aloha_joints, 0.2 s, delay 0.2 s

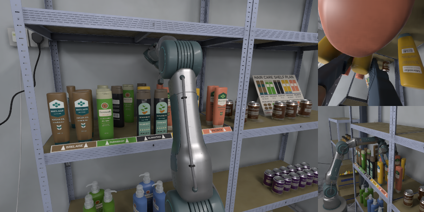R joints 4 15 75 -43 87 87, 551 -203 1210, 0 -69 -73, 100 1 -1, 46. Torso joints 44. Base. Camera -299 192 1333, 93 -28 -22, -29 -96 1
[0.062, 0.264, 1.304, -0.755, 1.526, 1.513, 0.51, 0.044, 0.000, 0.000, 0.000]

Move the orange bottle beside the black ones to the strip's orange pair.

[0.008, 0.263, 1.283, -0.824, 1.576, 1.538, 0.51, 0.043, 0.000, 0.000, 0.000]
